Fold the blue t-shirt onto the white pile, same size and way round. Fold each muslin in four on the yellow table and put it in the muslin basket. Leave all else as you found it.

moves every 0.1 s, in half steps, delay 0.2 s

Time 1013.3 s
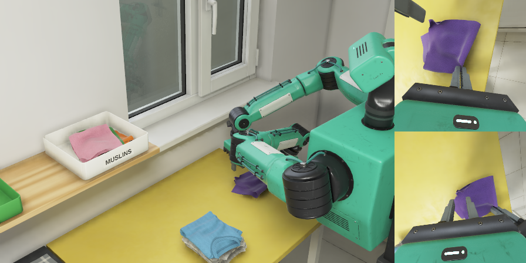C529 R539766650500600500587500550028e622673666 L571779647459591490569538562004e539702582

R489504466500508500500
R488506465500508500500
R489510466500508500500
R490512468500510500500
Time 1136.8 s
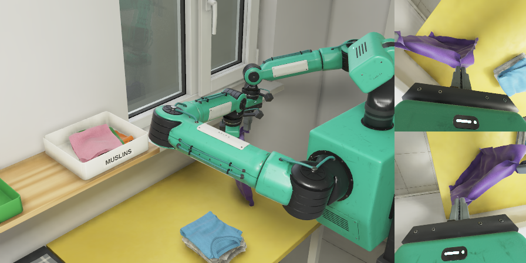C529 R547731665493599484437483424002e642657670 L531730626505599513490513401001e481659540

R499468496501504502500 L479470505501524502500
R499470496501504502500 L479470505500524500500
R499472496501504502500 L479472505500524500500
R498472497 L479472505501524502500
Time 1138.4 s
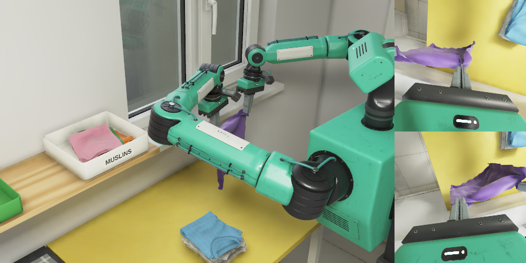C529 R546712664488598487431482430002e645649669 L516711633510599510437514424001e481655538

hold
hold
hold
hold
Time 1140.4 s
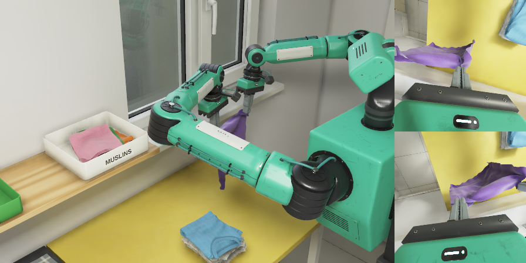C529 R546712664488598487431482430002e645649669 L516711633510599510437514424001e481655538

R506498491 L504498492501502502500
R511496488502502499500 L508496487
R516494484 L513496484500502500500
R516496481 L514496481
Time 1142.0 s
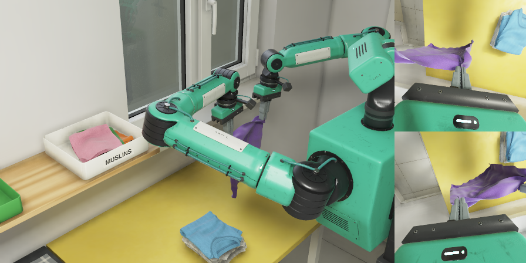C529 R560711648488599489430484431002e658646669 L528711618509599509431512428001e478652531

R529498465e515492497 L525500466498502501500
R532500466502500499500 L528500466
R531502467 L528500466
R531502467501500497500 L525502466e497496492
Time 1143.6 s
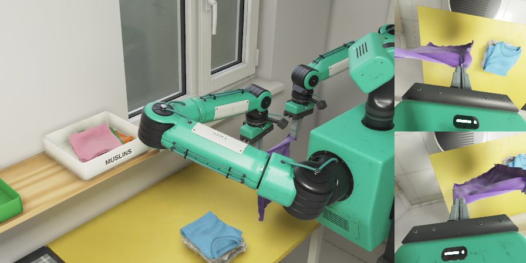C529 R584715622491599492429487431002e671643667 L549714592508599508430511429001e476650526

R518510483 L514510478
R516510484 L514510481
R514510485 L512510482
R512508489 L509508484
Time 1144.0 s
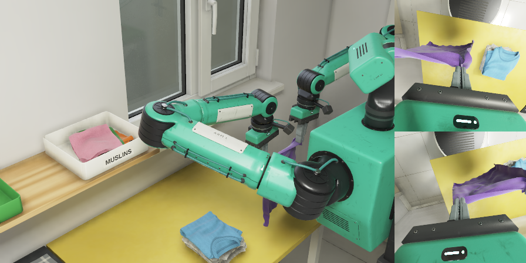C529 R588717618491599491429487431002e672644667 L553717587508599508430511429001e476650526

L503506491
hold
hold
L499498496
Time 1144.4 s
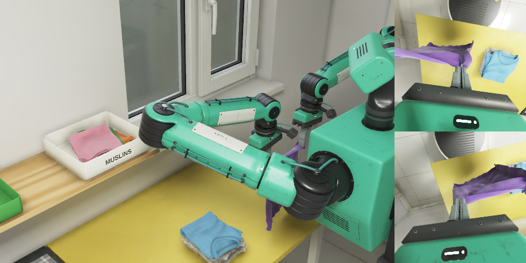C529 R590719616491599491429487431002e673645667 L555719585508599508430511429001e476651527

hold
hold
hold
hold
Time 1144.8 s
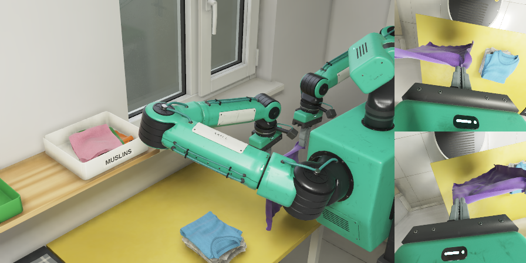C529 R590719616491599491429487431002e673645667 L555719585508599508430511429001e476651527

hold
hold
hold
hold
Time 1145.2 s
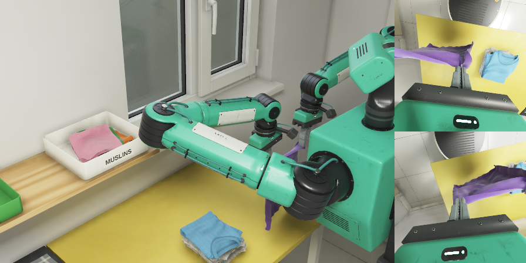C529 R590719616491599491429487431002e673645667 L555719585508599508430511429001e476651527

hold
hold
R499506503 L496506498
R498516504501500497500 L496514501
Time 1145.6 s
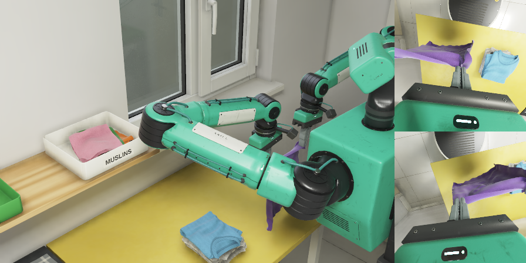C529 R590719616491599491429487431002e673645667 L555719585508599508430511429001e476651527

R496520505 L494518502
R496522505 L493520505
R495522506 L493522505
R493524507 L493522505
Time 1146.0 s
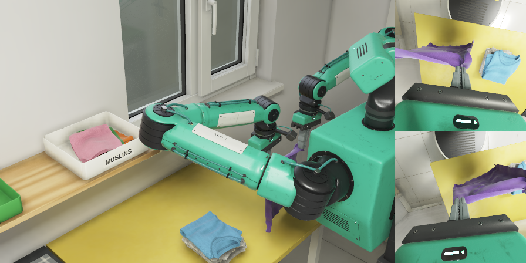C529 R589722616492599491429487431002e671646668 L555721586508599508430511429001e476652527

R491524508499500498500 L490522507
R491524511 L488524508
R489526512e485508503 L487526509e501510504
R487524513501500497500 L486526512
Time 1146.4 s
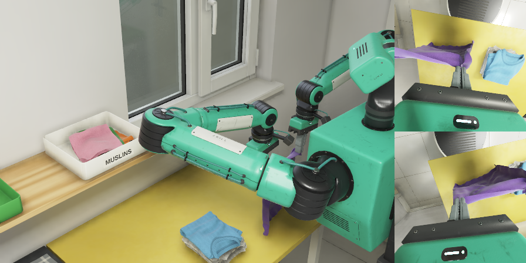C529 R588728618492599490429487431002e669649669 L553726587508599508430511429001e476656528

R485524517 L485524513
R484526519499502498500 L481526515
R482526520 L481526518
R483526521499500498500 L479526519
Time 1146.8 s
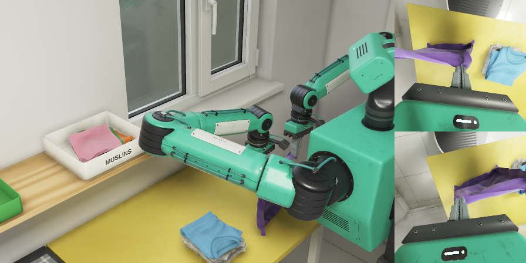C529 R585733621493599490429488431002e666651670 L551732590508599508430511429001e476658529

R481526522 L479528519
R479526522501500497500 L478528517
R479528522 L478528517
R480528524499500498500 L478528520
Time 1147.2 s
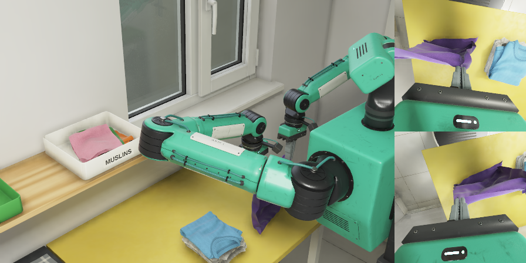C529 R581739626494599488429487431002e663655671 L546738595508599507430511429001e475663530

R480528524e477512501 L478528520499502503500
R480528524499502498500 L478528520501502504500
R480528524 L478528520502500503500
R478528525499500498500 L478530520
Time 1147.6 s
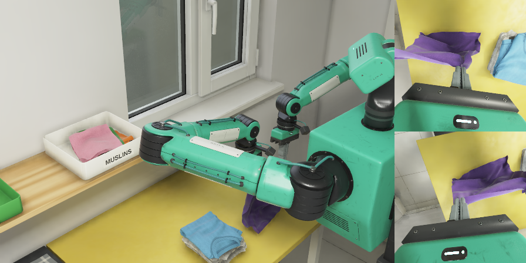C529 R576746631495599486429487431002e659658672 L542745600508599507430511429001e475667531

R477528526498500497500 L476528521e505514511
R477528526 L476528521501500502500
R478526527501500497500 L476528521
R479526526499500498500 L476526521501502502500
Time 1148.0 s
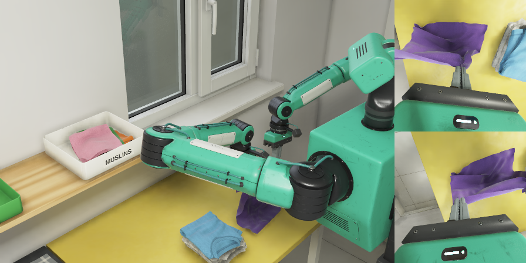C529 R571752636497599484428487431002e654662672 L537751605507599508430511429001e476670532

R477526526499500498500e470516499 L476526521
R477526526 L476526521502500503500
R478524527501502497500 L474526523
R478524527 L474524523
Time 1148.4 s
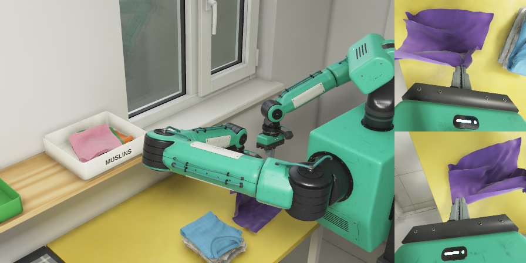C529 R566758641499598483428487432002e650666672 L532757610507599509430511430001e476674534

R477524526499500498500 L474524523
R478522527 L476524521502502503500
R478522527 L477522523
R478522527502500499500 L476520521
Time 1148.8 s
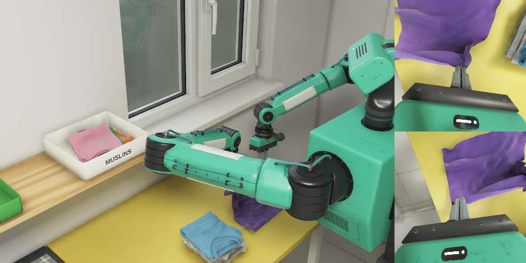C529 R561764647500598482428487432002e644670672 L527763616506599510430511429001e477678536

R478522525e469516497 L476520521499500503500e510510518
R478518525499500498500e469514494 L476520521502500503500
R479518526 L476518521
R480518524 L476518519
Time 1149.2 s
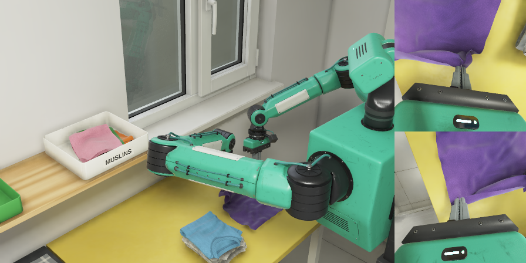C529 R556769653501598481428487432002e639674671 L523768621505599511430511430001e479680538

R480516524 L478516517499500503500
R480514524 L479516519
R481514522 L479514519
R483512521502502499500 L480512516
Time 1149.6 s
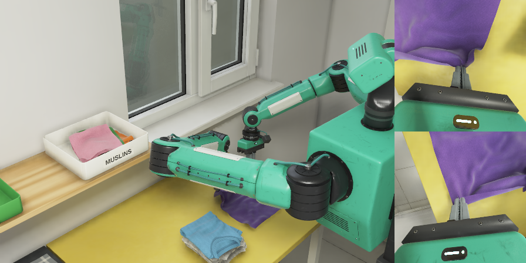C529 R551773658501598480428487432002e635678670 L518772626504599512430511430001e480683540

R485512520 L481512515
R484510519 L483512514
R485508517500500500500 L485510513
R485508517 L485508513
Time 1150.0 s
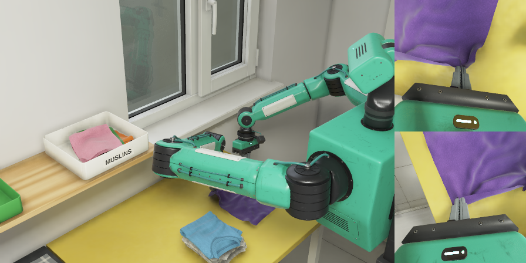C529 R547776662502598480428487432002e630681669 L514775631504599512430511430001e482686543

R487508516e479508490 L485506510
R490506514 L487506509
R494502509 L491504504
R499500503
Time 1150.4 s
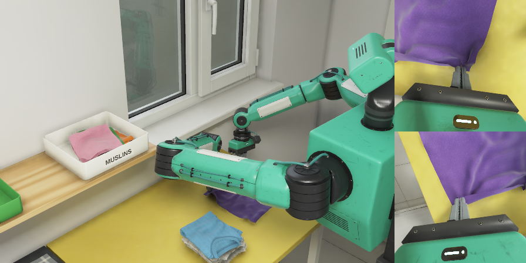C529 R544779666502598479428487432002e627684667 L511777634504599512430511430001e483688544

hold
hold
R503498501502500499540 L499498498501500502540
R501498502502500499540 L497498499501500502540
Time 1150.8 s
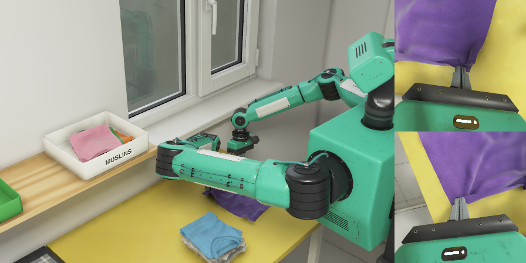C529 R543779667501598480428487432002e626684667 L510778635504599512430511430001e484689545

R500496500500500500538 L499498498500502500532
hold
hold
hold
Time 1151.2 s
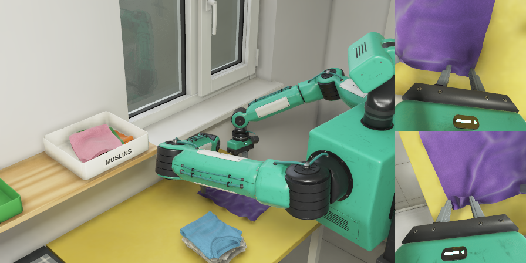C529 R543779667502598480428487432044e626684667 L510778635504599512429511430044e484689545

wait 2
R500490500503500501500 L499490498
R499476503 L495476496500498500500
R502466503504496502500 L494466495497494502500e498478501
R506464501508488502500 L495462493494488502500e503474512
R507466503514482503500 L497462492489482502500
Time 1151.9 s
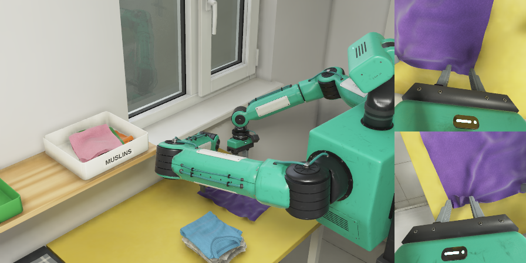C529 R543777668502598481428488432044e626683667 L510776635503599512430511430044e483688544

R507468503515480504500 L499464488488480501500
R509472499517480503500 L501468487488480501500
R509476496516480501500 L501474487489478502500
R508480497514476503500e500478500 L503480486494476502500
